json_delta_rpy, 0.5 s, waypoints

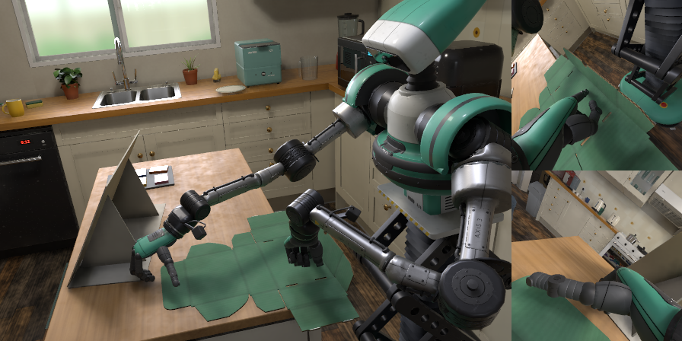R 733 -12 868, 25 7 -96, 94 22 26, 16, tips 114 7 68, 19 36 107, 5 39 107, -10 40 109, -26 61 109. L 351 110 878, 5 25 -97, 17 95 25, 0, tips 38 -83 86, 27 -142 99, 5 -41 64, -10 -38 58, -26 -36 55. Base. Camera 602 919 1516, -16 -91 -39, -98 20 -8

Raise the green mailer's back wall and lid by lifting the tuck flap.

{"right": {"position": {"x": -0.5, "y": -0.2, "z": -3.4}, "thumb": {"thumb_x": 0.0, "thumb_y": -0.2, "thumb_z": -0.2}, "index": {"index_x": 0.0, "index_y": 0.0, "index_z": -0.1}, "middle": {"middle_x": 0.0, "middle_y": -0.1, "middle_z": -0.1}, "ring": {"ring_x": 0.0, "ring_y": 0.0, "ring_z": 0.1}, "little": {"little_x": 3.9, "little_y": 0.0, "little_z": -0.5}}, "left": {"position": {"x": -0.1, "y": -0.5, "z": -0.4}, "rotation": {"roll": 0.0, "pitch": 0.1, "yaw": 0.0}, "thumb": {"thumb_x": -0.1, "thumb_y": 0.1, "thumb_z": 0.0}, "index": {"index_x": 0.1, "index_y": 0.0, "index_z": 0.2}, "middle": {"middle_x": 0.0, "middle_y": -0.1, "middle_z": -0.2}, "ring": {"ring_x": 0.3, "ring_y": -0.1, "ring_z": -0.2}, "little": {"little_x": 0.1, "little_y": -0.1, "little_z": 0.0}}}
